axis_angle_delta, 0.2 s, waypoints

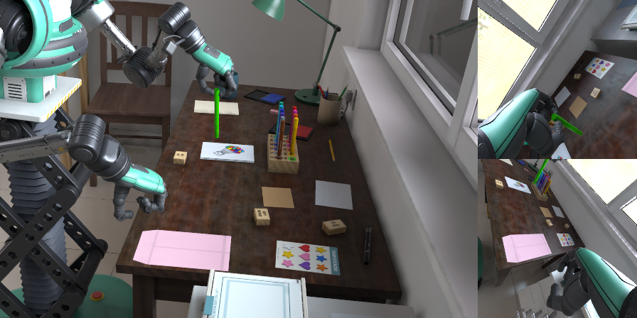R 347 -401 200, 0 0 -100, 76 65 0, 14, tips 18 26 107, 17 67 108, 7 44 74, -10 40 66, -21 39 60. L 452 27 302, 7 21 -98, -98 18 -4, 1, tips 18 -34 106, 19 -57 108, 7 -43 65, -10 -41 58, -21 -40 53. Base. Camera 543 -1279 780, -2 90 -44, 100 6 8

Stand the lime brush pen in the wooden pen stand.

right position: 0.0 0.1 0.1; rotation: 0.31 0.01 -0.95 0.9; gripper: 1.4; thumb: 0.0 0.0 0.0; index: 0.0 0.0 0.0; middle: 0.0 0.0 0.0; ring: 0.0 0.0 -0.1; little: 0.0 0.0 0.0
left position: 7.0 6.6 3.8; rotation: -0.95 0.02 -0.32 3.1; gripper: 0.1; thumb: 0.1 -0.9 -0.4; index: 0.2 1.0 -0.5; middle: 0.0 -0.2 -0.3; ring: 0.0 -0.1 -0.2; little: 0.0 -0.1 -0.1
base: 0.0 0.0 0.0
